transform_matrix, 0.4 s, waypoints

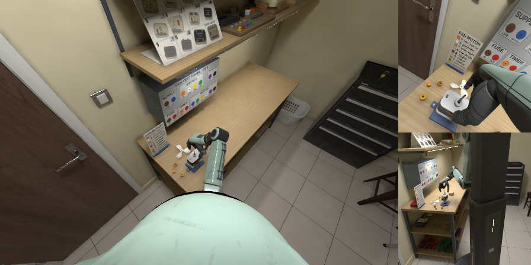R 586 75 165, -11 9 -99, 61 79 1, 44, tips 19 13 149, 20 99 150, 8 52 90, -13 48 80. Base. Head 5 52. Camera 104 7 978, 61 5 -79, 9 -100 0
matrix: -0.783 0.612 -0.111 0.586 0.604 0.791 0.093 0.075 0.145 0.006 -0.989 0.165; gripper: 0.044; thumb: 0.019 0.013 0.149; index: 0.020 0.099 0.150; middle: 0.008 0.052 0.090; ring: -0.013 0.048 0.080
base: 0.000 0.000 0.000
head: 0.087 0.908

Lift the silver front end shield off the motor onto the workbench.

matrix: -0.785 0.611 -0.102 0.585 0.604 0.791 0.094 0.076 0.138 0.012 -0.990 0.122; gripper: 0.043; middle: 0.008 0.053 0.089
head: 0.089 0.908
